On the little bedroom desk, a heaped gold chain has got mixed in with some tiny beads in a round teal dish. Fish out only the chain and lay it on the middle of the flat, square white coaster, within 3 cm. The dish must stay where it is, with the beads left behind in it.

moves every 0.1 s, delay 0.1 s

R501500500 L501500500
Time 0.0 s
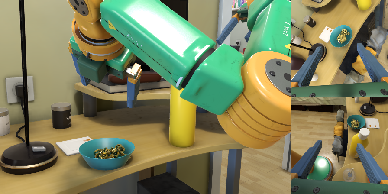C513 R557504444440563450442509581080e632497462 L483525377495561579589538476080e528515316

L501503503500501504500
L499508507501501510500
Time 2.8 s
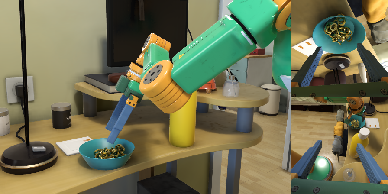C513 R557504444440563450442509581080e632497462 L477561417453588492516500401080e509522373

hold
L501500498
hold
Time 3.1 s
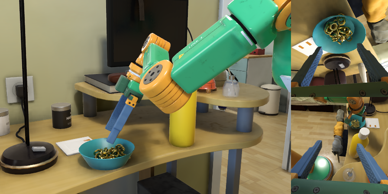C513 R557504444440563450442509581080e632497462 L477561417453588492516500401080e509522373

hold
L501500499500500500494
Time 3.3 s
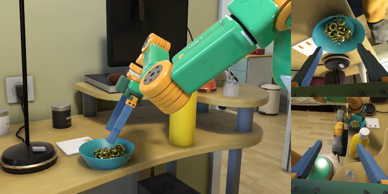C513 R557504444440563450442509581080e632497462 L477561417453588492516500401080e509522372

L500503498
L499507497500501500500
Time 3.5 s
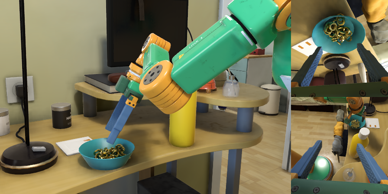C513 R557504444440563450442509581080e632497462 L477561417453588492516500401074e509522372

L499511497
L500514498500501501500
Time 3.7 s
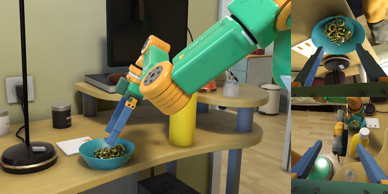C513 R557504444440563450442509581080e632497462 L477563416453588492516500401074e509523371

L500515499
L500514500
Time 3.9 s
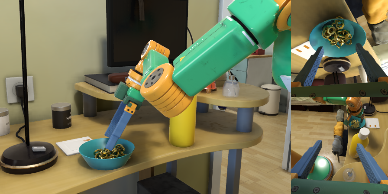C513 R557504444440563450442509581080e632497462 L477566416452588493515500401074e510524371

L501511500
L501509499
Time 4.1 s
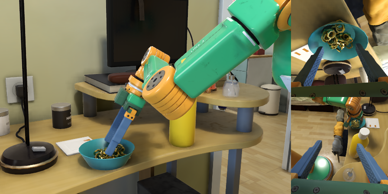C513 R557504444440563450442509581080e632497462 L477570416452588492515500401074e511525370

L501507499
L501506499
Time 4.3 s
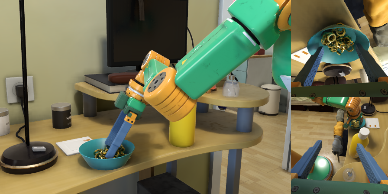C513 R557504444440563450442509581080e632497462 L477571416452588493515500401074e511525370

hold
hold
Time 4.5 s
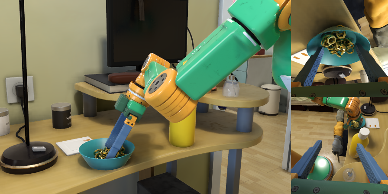C513 R557504444440563450442509581080e632497462 L477573416452588493515500401074e511525370

hold
L501500499500501500460
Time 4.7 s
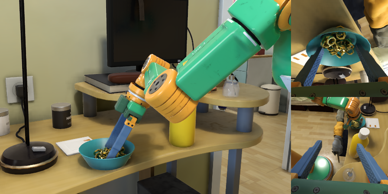C513 R557504444440563450442509581080e632497462 L477573416452588493515500401074e511525370

L501500499500501500460
L500500499500500500460
